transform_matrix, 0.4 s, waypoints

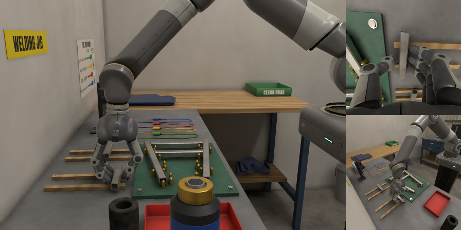R 666 -102 35, 5 0 -100, 100 1 5, 27, tips 0 -26 176, 30 24 178, 0 24 178, -30 24 178. Base. Camera 548 740 417, -5 -97 -25, -100 5 0
matrix: -0.009 0.999 0.051 0.666 1.000 0.009 0.000 -0.102 0.000 0.051 -0.999 0.035; gripper: 0.027; thumb: 0.000 -0.026 0.176; index: 0.030 0.024 0.178; middle: 0.000 0.024 0.178; ring: -0.030 0.024 0.178
base: 0.000 0.000 0.000

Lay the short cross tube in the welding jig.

matrix: -0.009 0.999 0.054 0.666 1.000 0.009 0.000 -0.102 -0.001 0.054 -0.999 0.035; gripper: 0.018; thumb: 0.000 -0.020 0.176; index: 0.030 0.019 0.178; middle: 0.000 0.020 0.178; ring: -0.030 0.019 0.178
